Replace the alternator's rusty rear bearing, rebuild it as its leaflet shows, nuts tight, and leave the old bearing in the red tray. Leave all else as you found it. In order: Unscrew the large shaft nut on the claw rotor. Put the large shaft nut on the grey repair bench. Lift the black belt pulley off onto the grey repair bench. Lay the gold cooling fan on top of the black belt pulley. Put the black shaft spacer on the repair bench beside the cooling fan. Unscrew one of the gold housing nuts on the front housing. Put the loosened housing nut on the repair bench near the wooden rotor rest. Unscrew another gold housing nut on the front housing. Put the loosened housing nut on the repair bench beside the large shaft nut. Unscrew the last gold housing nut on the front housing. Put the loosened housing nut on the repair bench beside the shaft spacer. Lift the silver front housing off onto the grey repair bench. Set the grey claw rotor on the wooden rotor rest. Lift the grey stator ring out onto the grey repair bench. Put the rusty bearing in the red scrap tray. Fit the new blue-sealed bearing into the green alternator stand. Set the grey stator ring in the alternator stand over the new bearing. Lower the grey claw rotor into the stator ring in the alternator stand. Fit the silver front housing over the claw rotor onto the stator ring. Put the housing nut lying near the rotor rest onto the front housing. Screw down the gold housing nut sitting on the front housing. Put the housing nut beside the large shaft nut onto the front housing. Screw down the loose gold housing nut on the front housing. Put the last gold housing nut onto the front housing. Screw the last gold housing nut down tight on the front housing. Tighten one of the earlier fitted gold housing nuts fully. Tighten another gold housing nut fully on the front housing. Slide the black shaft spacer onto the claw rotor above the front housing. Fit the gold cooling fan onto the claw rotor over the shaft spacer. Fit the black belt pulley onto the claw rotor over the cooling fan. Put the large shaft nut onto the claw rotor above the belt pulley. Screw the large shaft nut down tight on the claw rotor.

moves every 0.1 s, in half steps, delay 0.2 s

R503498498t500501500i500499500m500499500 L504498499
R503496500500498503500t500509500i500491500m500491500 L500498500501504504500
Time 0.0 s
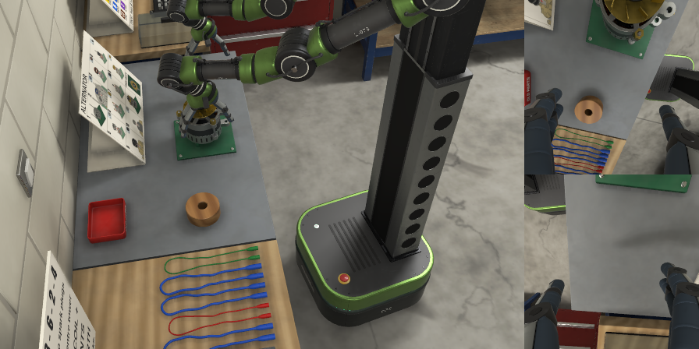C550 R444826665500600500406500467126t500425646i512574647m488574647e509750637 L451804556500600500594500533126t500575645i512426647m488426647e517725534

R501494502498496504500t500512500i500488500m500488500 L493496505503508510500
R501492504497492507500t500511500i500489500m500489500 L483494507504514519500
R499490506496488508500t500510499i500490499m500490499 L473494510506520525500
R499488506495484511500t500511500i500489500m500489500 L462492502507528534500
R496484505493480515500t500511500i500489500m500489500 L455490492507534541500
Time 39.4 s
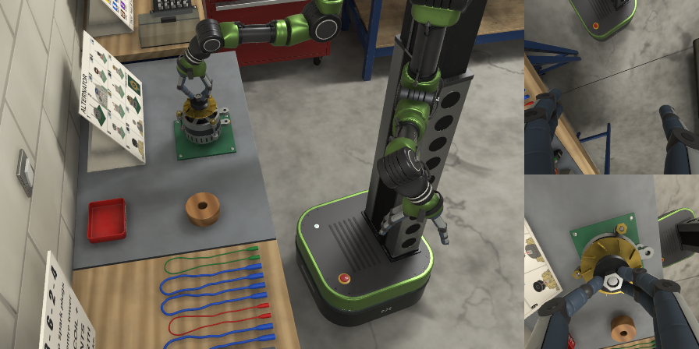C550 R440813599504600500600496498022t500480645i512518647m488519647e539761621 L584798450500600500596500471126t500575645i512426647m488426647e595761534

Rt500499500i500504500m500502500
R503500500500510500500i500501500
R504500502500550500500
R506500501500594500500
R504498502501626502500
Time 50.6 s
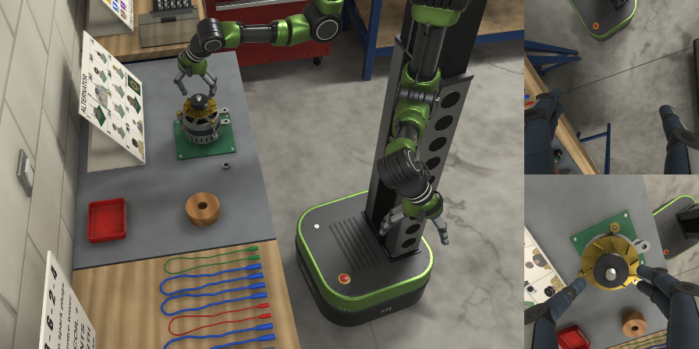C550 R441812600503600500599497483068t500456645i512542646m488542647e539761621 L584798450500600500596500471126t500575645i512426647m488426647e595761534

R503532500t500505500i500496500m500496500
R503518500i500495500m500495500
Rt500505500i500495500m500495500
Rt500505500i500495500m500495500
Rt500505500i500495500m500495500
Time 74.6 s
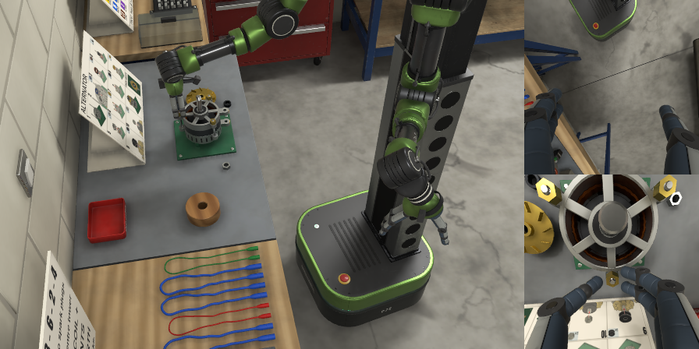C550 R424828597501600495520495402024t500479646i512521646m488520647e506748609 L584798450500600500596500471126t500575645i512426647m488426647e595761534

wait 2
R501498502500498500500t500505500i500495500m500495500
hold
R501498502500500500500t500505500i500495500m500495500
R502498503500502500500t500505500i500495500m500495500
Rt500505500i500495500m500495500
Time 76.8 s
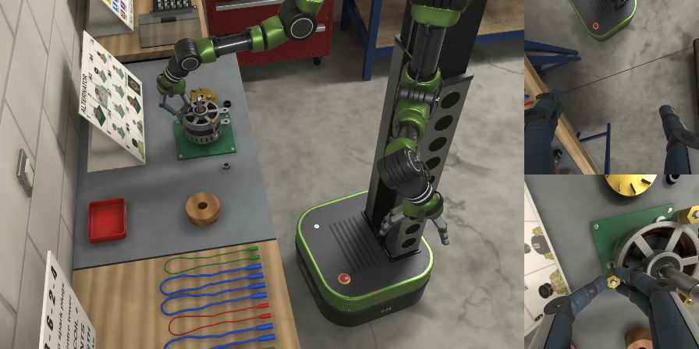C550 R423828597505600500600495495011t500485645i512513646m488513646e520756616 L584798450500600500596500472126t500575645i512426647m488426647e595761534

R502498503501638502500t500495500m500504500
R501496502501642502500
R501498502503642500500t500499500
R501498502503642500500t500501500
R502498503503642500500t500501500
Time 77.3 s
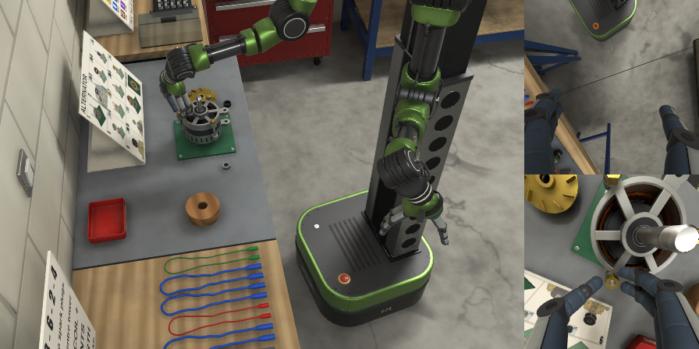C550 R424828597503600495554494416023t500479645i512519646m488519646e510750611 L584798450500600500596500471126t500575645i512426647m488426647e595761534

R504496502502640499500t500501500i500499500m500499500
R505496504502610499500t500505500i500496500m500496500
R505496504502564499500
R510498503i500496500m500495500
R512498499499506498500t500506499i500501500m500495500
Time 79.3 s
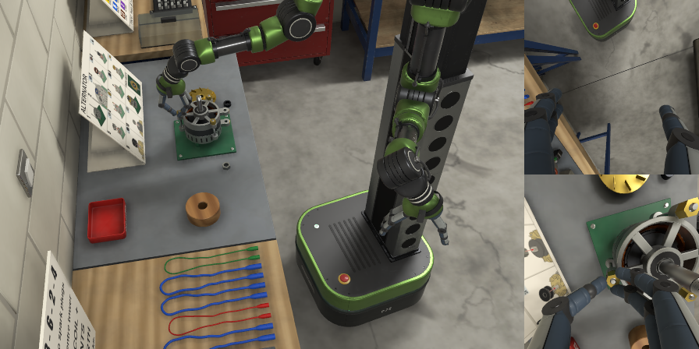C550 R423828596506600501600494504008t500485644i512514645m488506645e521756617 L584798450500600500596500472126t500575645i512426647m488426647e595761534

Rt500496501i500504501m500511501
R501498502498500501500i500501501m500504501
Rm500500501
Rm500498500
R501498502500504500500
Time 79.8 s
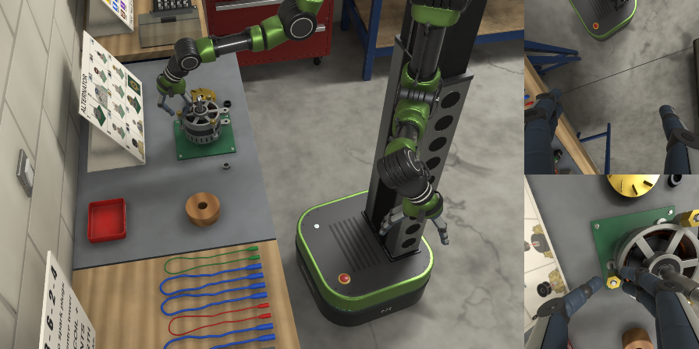C550 R423828597505600501600495507024t500479646i512520647m488521647e521756617 L584798450500600500596500471126t500575645i512426647m488426647e595761534

R502500503500536500500
R504500502500574500500
R504498502500608500500
R501496502501628502500
R501498502501638502500
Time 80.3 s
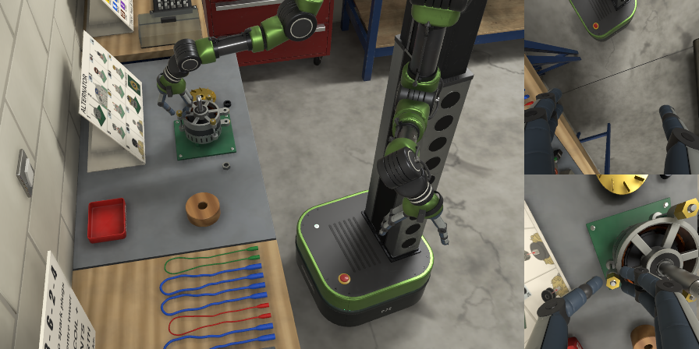C550 R424828597506600499598494481023t500479646i512519647m488520647e519755616 L584798450500600500596500471126t500575645i512426647m488426647e595761534

R500498503501642502500
R502498503501642502500
R502496503503642500500
R504496502503642500500
R504496502502640499500t500501500i500498500m500499500
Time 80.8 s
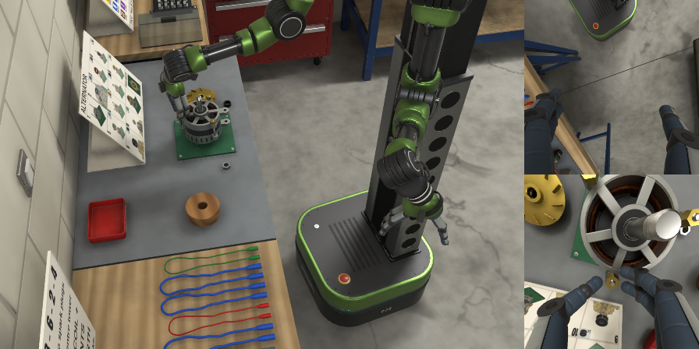C550 R424828597502600494537494407023t500479646i512519647m488520647e507749610 L584798450500600500596500471126t500575645i512426647m488426647e595761534

R504496502502612499500t500505500i500494500m500495500
R503496505502566499500
R508498501500528497500t500506500i500494500m500495500
R512498499499510498500t500507499i500498499m500495500
Rt500508499m500495500
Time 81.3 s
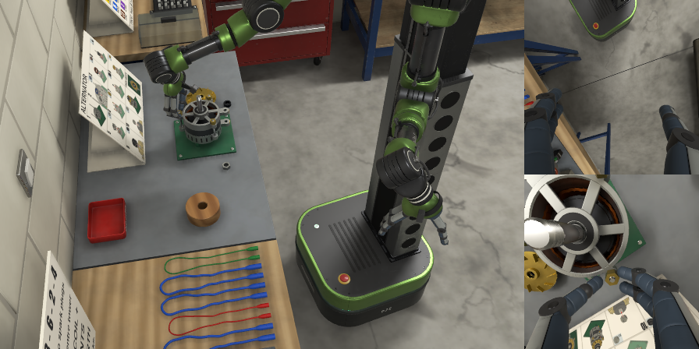C550 R423828598497600496459495409018t500481646i512516648m488516647e495740607 L584798450500600500596500471126t500575645i512426647m488426647e595761534

Rt500503499m500495500
R509500496499470498500m500495500
R508500494499426498500i500497499m500495500
R507500495499386498500m500495500
R503498498499366498500t500505498i500497499m500499499
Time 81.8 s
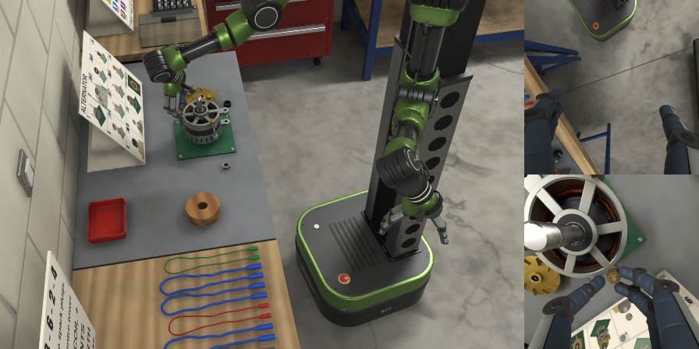C550 R423828598498600496465495406013t500482647i512517647m488509647e498742607 L584798450500600500596500471126t500575645i512426647m488426647e595761534

R503500500500358500500t500509497i500494498m500496498
R504500502500354500500t500514495i500491497m500493496
R504498502501354502500t500514494i500490496m500492496
R503498500501354502500
R504498499501358504500t500512495i500489496m500495498
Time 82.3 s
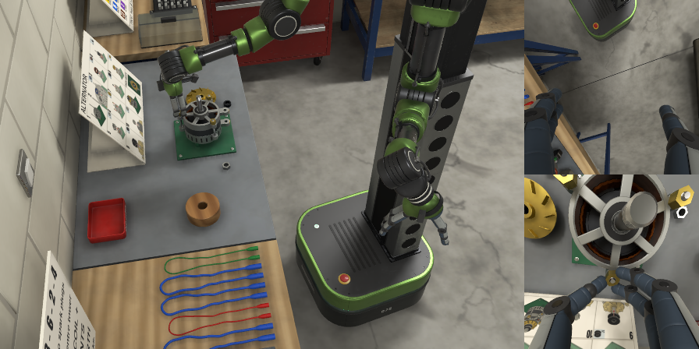C550 R423828597504600495556494418005t500487645i512514646m488505645e513752612 L584798450500600500596500472126t500575645i512426647m488426647e595761534

R504498502501364504500m500498499
R504498502501386504500t500507497i500493498m500501501
R502498503501426504500t500501500i500499500m500502501
R502498506501480504500t500499500i500501500m500504501
R502498506500538503500t500498500i500502500m500505501
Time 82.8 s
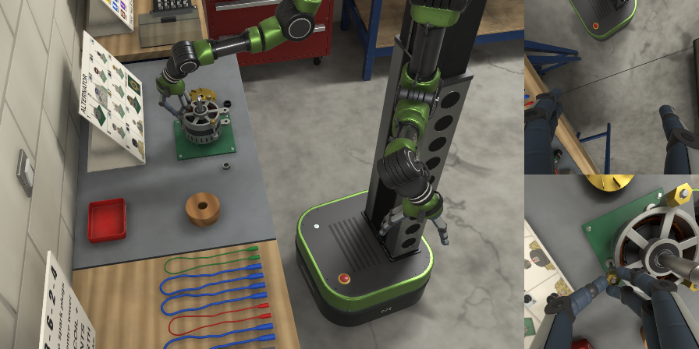C550 R423828596506600500600494497003t500487645i512514647m488499643e520756617 L584798450500600500596500472126t500575645i512426647m488426647e595761534

R503500508501584502500t500497499i500503499m500507501
R503500508501614502500t500494500i500506500m500513503
R504500509501632502500t500494500i500504500m500520504
R503498508502640503500t500494500i500502500m500521503
R502496506502642503500t500499500m500517502
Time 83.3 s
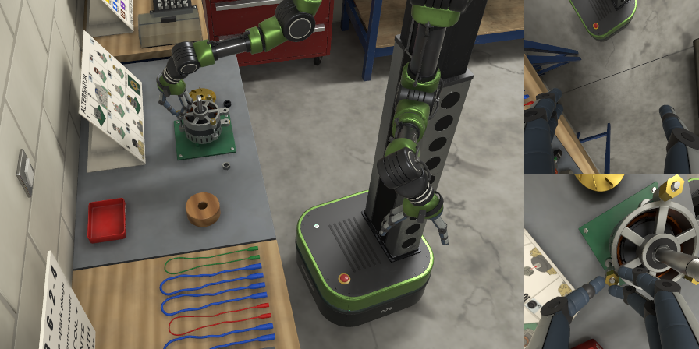C550 R424828597506600497590493457015t500481645i512519646m488507644e517754614 L584798449500600500596500471126t500575645i512426647m488426647e595761534

R500496503504642502500m500504501
R501496502503642500500m500497500
R503496500502642499500
R504496502502634499500t500503500i500496500m500496500
R505496504502596499500t500504500m500495500
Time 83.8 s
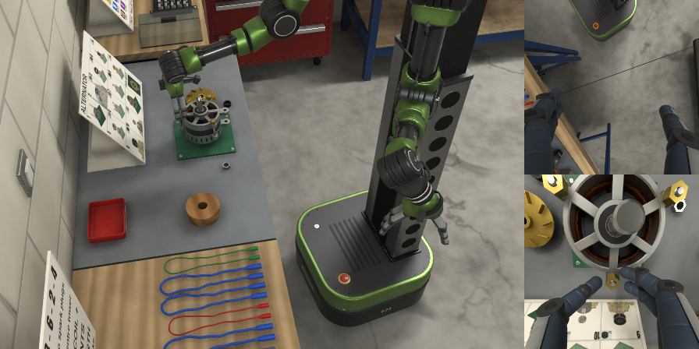C550 R424828597500600495509495401025t500479645i512520646m488522647e502745608 L584798450500600500596500471126t500575645i512426647m488426647e595761534

R506496505502552499500t500505500i500496500m500495500
R511498502t500506500i500495500m500495500
R512498499499496498500t500506500i500500501m500495500
R509498496499454498500t500506500i500500499m500495500
R507500495499408498500t500501499i500500499m500495500
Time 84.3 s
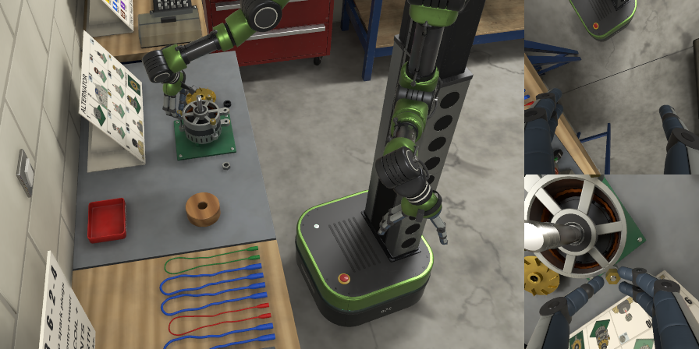C550 R423828598497600496457495410017t500482646i512517647m488515647e495740607 L584797450500600500596500471126t500575645i512426647m488426647e595761534

R499500498500376500500m500495500
R498500501500362500500t500505498i500497499m500498499
R498500501500356500500t500511496i500493498m500495497
R498498501501356502500t500515495i500490497m500493496
R500498500500356503500t500514494i500491497m500492496
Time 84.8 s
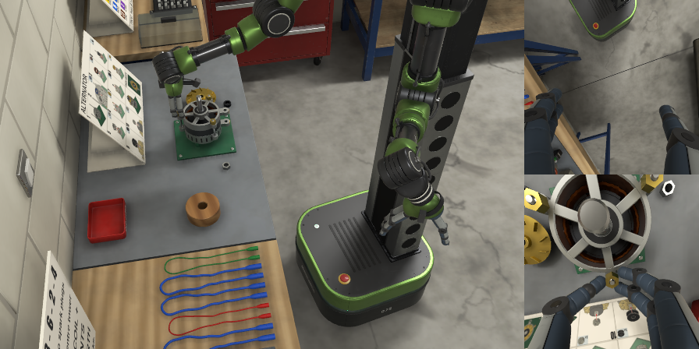C550 R423828597502600495527494404010t500485645i512515646m488510647e508749610 L584798449500600500596500472126t500575645i512426647m488426647e595761534

R502496499500356503500t500513495i500493498
R500496497500362503500t500512495
R500496497499370506500t500511495i500495498m500493497
R502496499499402506500t500505498i500498499m500497499
Rt500499500i500501500m500501500
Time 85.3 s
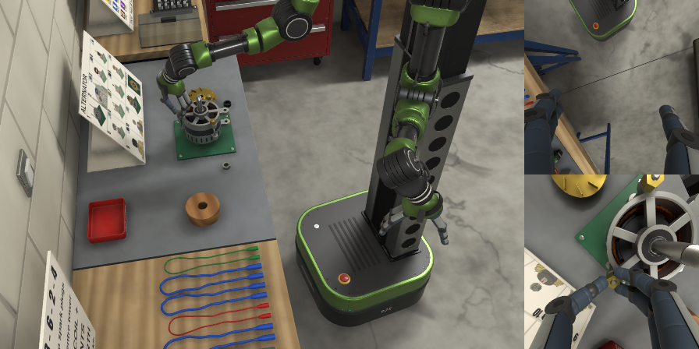C550 R423828597507600499596493473006t500488645i512512645m488510646e519755616 L584798450500600500596500471126t500575645i512426647m488426647e595761534

Rt500498500i500502500m500502500
Rt500497500i500503500m500503500
Rt500497500i500504500m500504500
R501498502500498500500t500495500i500506500m500507500
Rm500508500
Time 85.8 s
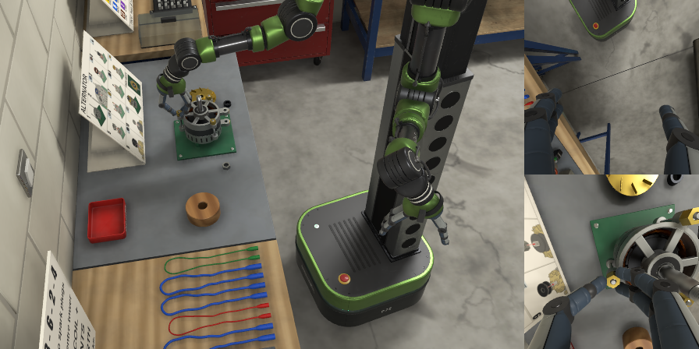C550 R423828597505600500600495506012t500484645i512515646m488513646e521756617 L584798450500600500596500472126t500575645i512426647m488426647e595761534

Ri500502501
Rm500502501
R501498502500512500500
R501498502500548500500
R504498502500586500500
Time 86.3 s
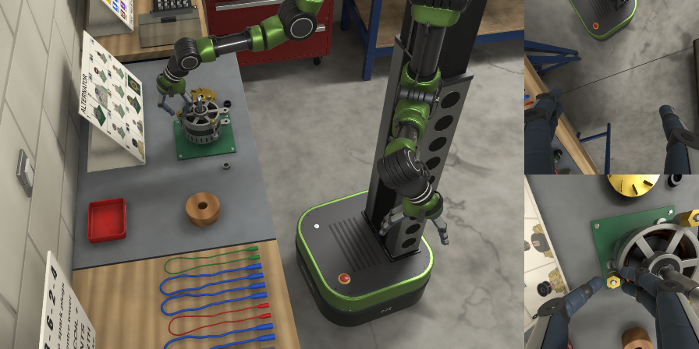C550 R423828597505600501600495507023t500480645i512520646m488520646e521756617 L584798450500600500596500471126t500575645i512426647m488426647e595761534

R504498502500616500500
R502498503501632502500
R500498503501638502500
R500498503502642503500
R501498502501642502500
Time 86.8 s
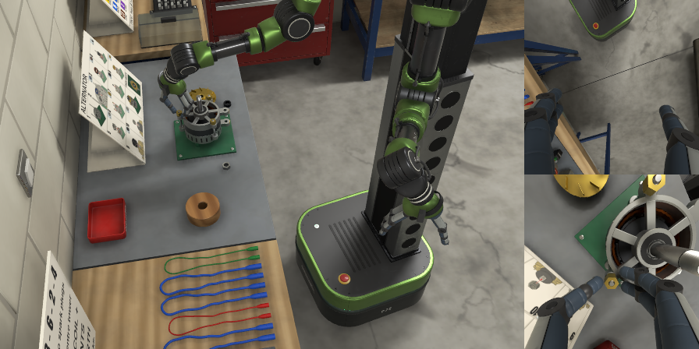C550 R424828597505600496581494441022t500480645i512519647m488520647e515753613 L584798450500600500596500471126t500575645i512426647m488426647e595761534

R503498500503642500500
R504496502502642499500
R504496502502636499500t500503500i500497500m500496500
R503496505502598499500t500504500i500495500m500494500
R505496504502554499500t500504500i500495500
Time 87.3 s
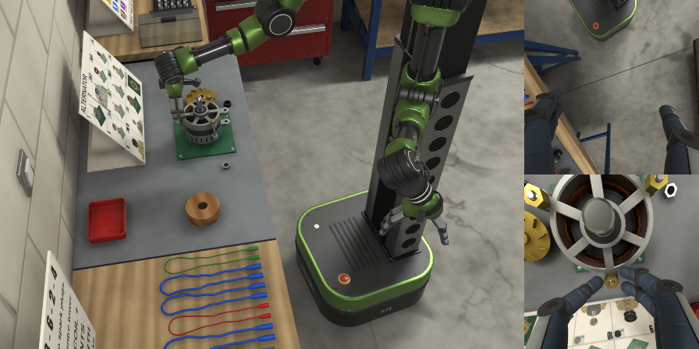C550 R424828597499600494490494401022t500480645i512519647m488520647e499743608 L584798450500600500596500471126t500575645i512426647m488426647e595761534

Rt500504501i500495500m500494500
R504498502500506500500t500504500i500495500m500494500
Rt500505500i500495500m500497500
R501498502500494500500t500501500i500498500m500500499
R501498502500458500500t500505498i500497498m500495497
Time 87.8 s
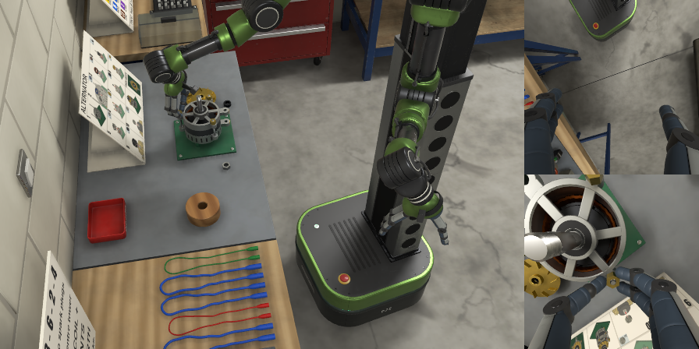C550 R424828597498600496457495410010t500485646i512513647m488513648e495740607 L584798450500600500596500471126t500575645i512426647m488426647e595761534

R500500503500414500500t500509496i500493497m500490496
R498498501500378500500t500510496m500491497
R498498501500364500500i500493497
R500498500501358502500t500510496i500492497
R499498498501358502500t500512495i500491496m500492497
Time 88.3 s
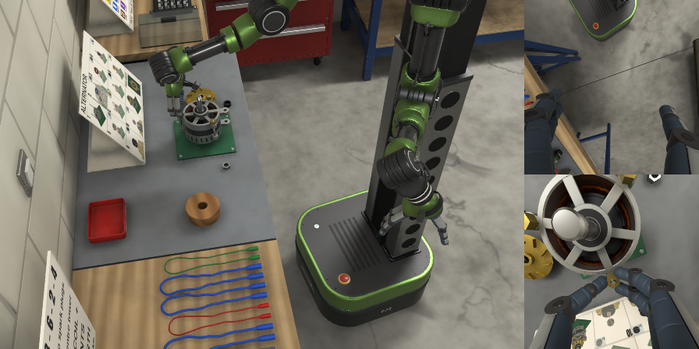C550 R424828597501600495505495400007t500487645i512512646m488510646e505747609 L584798450500600500596500471126t500575645i512426647m488426647e595761534

R499498498501358502500
R499498498500358503500
R500496497500364503500
R500496497500370503500
R500496500500400503500t500506498i500496499m500497499
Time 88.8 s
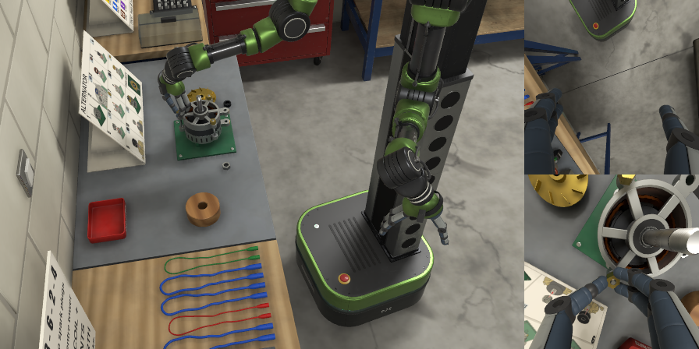C550 R423828597506600498589494454006t500487645i512511646m488510646e518755615 L584798450500600500596500471126t500575645i512426647m488426647e595761534

R500498500t500499500i500501500m500501500
R501498502498502501500t500498500i500501500m500502500
R502498503498556501500t500497500i500502500m500502500
R504498502500598500500t500496500i500503500m500503500
R504498502500622500500t500494500i500506500m500507500
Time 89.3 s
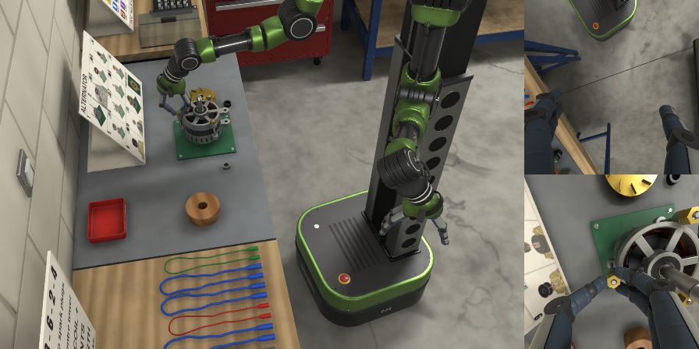C550 R423828597505600500600495499010t500485645i512513647m488512646e521756617 L584798450500600500596500472126t500575645i512426647m488426647e595761534

R502498503501634502500t500495500i500506500m500507500
R501498504501640502500i500504500m500505500
R501498504501642502500t500499500
R501496502501642502500
R503496500503642500500
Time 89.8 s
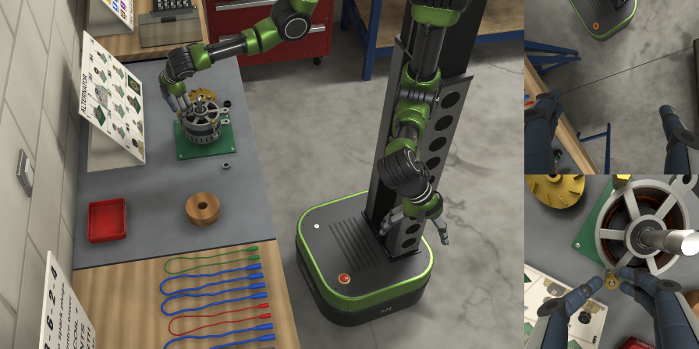C550 R424828597504600495561494421023t500479645i512519647m488519646e511751611 L584798450500600500596500471126t500575645i512426647m488426647e595761534

R504496502502642499500
R505496504502626499500t500505500i500495500m500495500
R505496504502584499500
R505498504t500505500i500495500
Rt500505500i500495500m500495500
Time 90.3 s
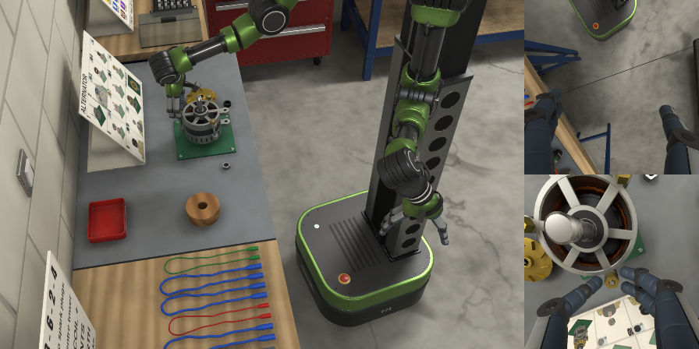C550 R424828597498600495467495406019t500481645i512517647m488518647e496741607 L584798450500600500596500471126t500575645i512426647m488426647e595761534

R502498503500484500500t500505500i500495500m500495500
R500498503500440500500t500505500i500495500m500499500
R498498501500396500500t500502499i500498499m500498499
R498498501500370500500t500506497i500495498m500495498
R497498500500360500500t500511495i500491496m500491496
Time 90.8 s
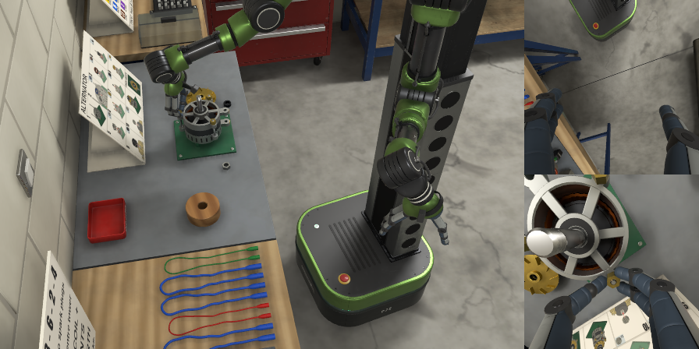C550 R424828598499600495475495403010t500486646i512512647m488514647e500743608 L584798450500600500596500471126t500575645i512426647m488426647e595761534

R497498500500358500500t500513494i500491496m500490496
R499498498501358502500i500491496
R499498498500358503500m500493498
R500496497500360503500i500491496
R500496497500366503500
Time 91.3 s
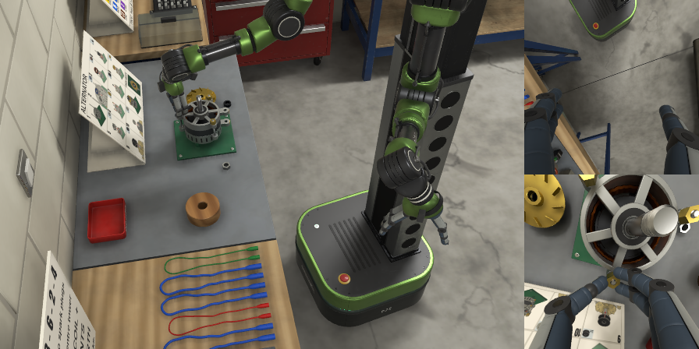C550 R423828597505600496569494428006t500487645i512511646m488511646e515753613 L584798450500600500596500471126t500575645i512426647m488426647e595761534

R500496497500380503500t500509496i500493497m500495498
R500496500498418504500t500503499i500498499m500498499
Rt500499500i500501500m500501500
R500498500498484501500t500498500i500502500m500502500
R501498502500496500500t500497500i500503500m500503500
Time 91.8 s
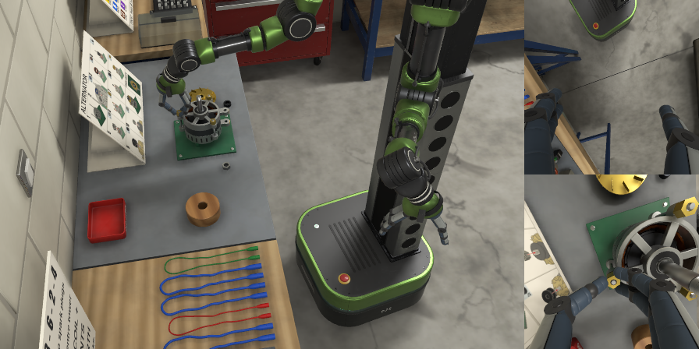C550 R423828597505600500600495503008t500487645i512512646m488512646e521756617 L584798450500600500596500472126t500575645i512426647m488426647e595761534

Rt500496500i500504500m500504500
Rt500495500i500506500m500506500
Rm500506500
Ri500503500
Rt500499501m500502501
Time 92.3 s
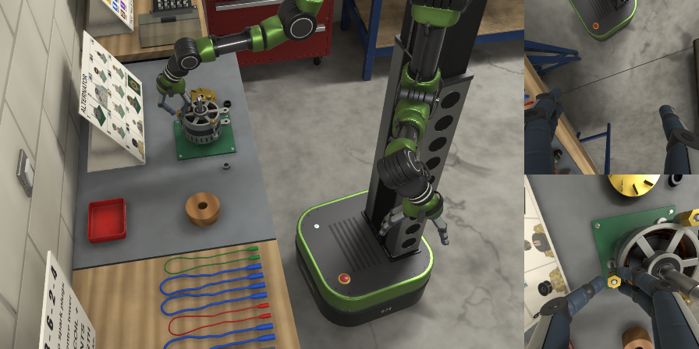C550 R423827597505600501600495507019t500482645i512518647m488517646e521756617 L584798450500600500596500471126t500575645i512426647m488426647e595761534

R502498499500506500500
R503498500500540500500m500499500
R504498502500578500500
R504498502500612500500
R504498502501628502500
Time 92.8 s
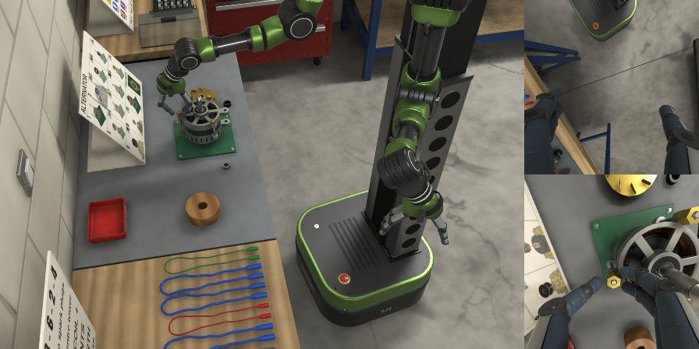C550 R423827597505600500600495495023t500480646i512520647m488520647e520756616 L584798450500600500596500471126t500575645i512426647m488426647e595761534

R501498502501638502500
R500498503501642502500
R500498503501642502500
R502496503503642500500
R504496502503642500500
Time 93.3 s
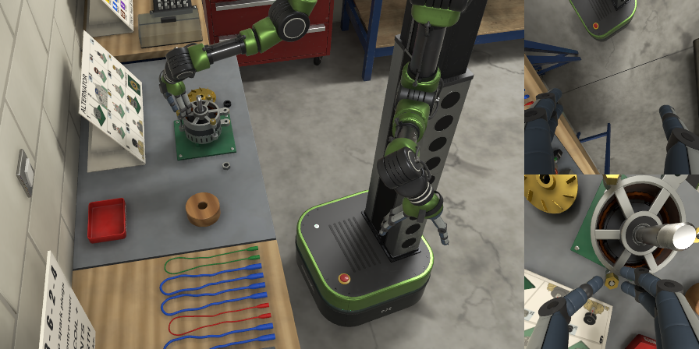C550 R424828597503600495553494416023t500480646i512520647m488520647e510750611 L584798450500600500596500471126t500575645i512426647m488426647e595761534

R504496502502640499500t500503500i500498500m500499500
R505496504502608499500t500506500i500495500m500495500
R503496505502562499500i500495500
R505498504t500506500i500495500m500495500
R504498502500508500500t500501500i500495500m500495500
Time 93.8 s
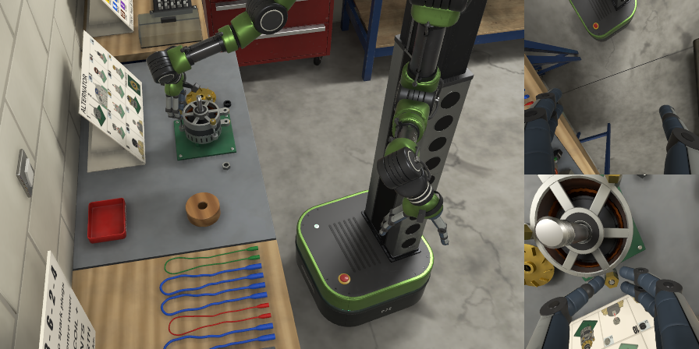C550 R424828597498600495463495407017t500484646i512517647m488517647e496740607 L584798450500600500596500471126t500575645i512426647m488426647e595761534

Ri500495500m500495500
R503498500500500500500i500494500m500500499
R501498502500466500500t500506498i500498499m500497499
R498498501500420500500t500511495i500495497m500494497
R498498501500382500500t500513494i500494496m500492497
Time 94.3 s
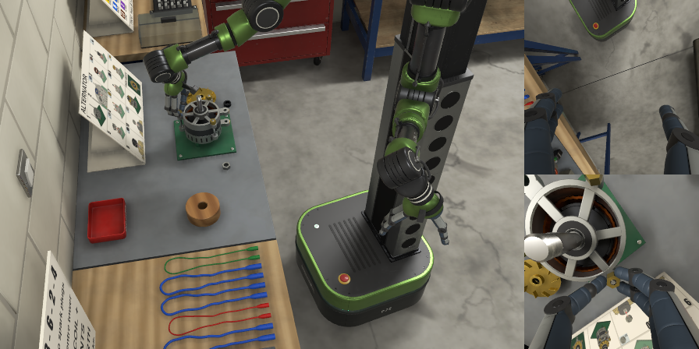C550 R424827597498600496458495409011t500485646i512512647m488514647e496740607 L584798450500600500596500472126t500575645i512426647m488426647e595761534

R498498501500366500500t500511496
R497496500500360500500t500511496i500493497
R499496498501358502500t500512495i500492497m500492497
R499496498500356503500t500513495i500491497
R500496497500358503500
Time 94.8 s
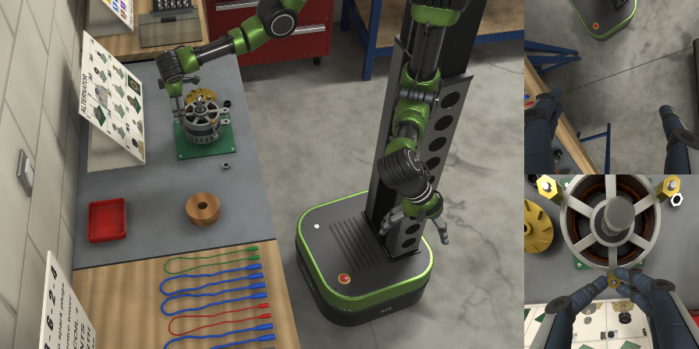C550 R423828598503600495541494409007t500488645i512512646m488512646e510751611 L584798450500600500596500471126t500575645i512426647m488426647e595761534

R500496497500362503500
R502496496500368503500
R500496497498392504500t500507497i500495498m500496498
R502496499498432504500t500501500i500499500m500499500
R502496499500488503500t500499500i500501500m500502500
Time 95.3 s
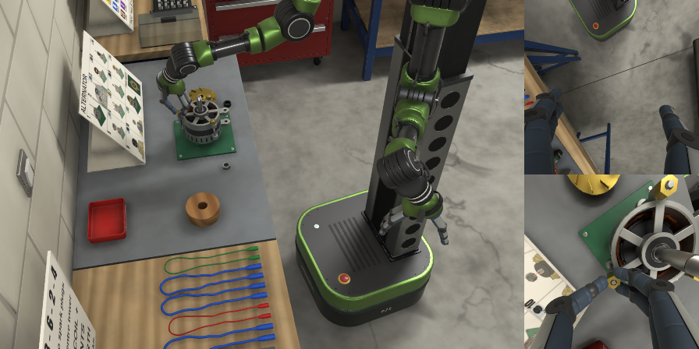C550 R423828597506600500599494486007t500488645i512511646m488512646e520756616 L584798450500600500596500471126t500575645i512426647m488426647e595761534

R503498500498546501500t500497500i500503500m500503500
R504498502500590500500t500497500i500504500m500504500
R502498503500618500500t500494500i500506500m500506500
R502498503501632502500t500495500i500506500
R502498503501640502500t500496500i500504500
